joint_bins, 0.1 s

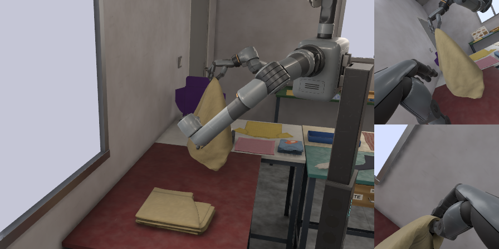R joints 42 41 -53 125 9 -68 59, 564 17 525, 40 17 -90, 83 35 43, 1, tips 16 35 124, 24 51 125, 6 54 126, -13 47 121. L joints 6 90 -53 85 4 60 58, 444 386 357, 14 -50 -85, -49 71 -50, 96, tips 17 13 122, 29 -106 123, 6 -107 125, -18 -107 121. Torso joints 945. Base. Camera -267 1720 911, 47 -82 -32, -86 -50 3

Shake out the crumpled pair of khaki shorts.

127 124 125 128 117 115 136 0 128 128 128 128 128 128 128 128 128 128 128 128 128 128 128 128 128 128 128 255 128 128 128 128 128 128 128 128 128 128 128 128 128 128 128 128
